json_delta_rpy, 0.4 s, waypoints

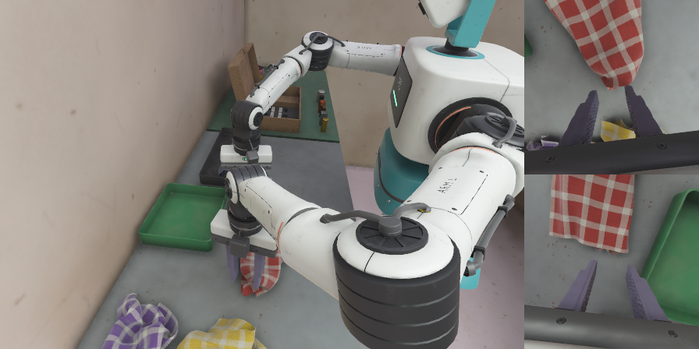R 467 70 72, 0 0 -100, 94 34 0, 47. L 384 310 62, 0 0 -100, -100 3 0, 42. Base. Camera 260 681 624, 21 -78 -58, -96 -28 4

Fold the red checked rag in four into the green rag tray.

{"right": {"position": {"x": -0.1, "y": 0.0, "z": 0.1}, "rotation": {"roll": 0.0, "pitch": 0.0, "yaw": 0.5}}, "left": {"position": {"x": -4.7, "y": -1.2, "z": 0.7}, "rotation": {"roll": 0.0, "pitch": 0.0, "yaw": 21.3}, "grip": 0.36}, "base": {"forward": 0.2, "left": 0.1, "turn_left": 0.0}}
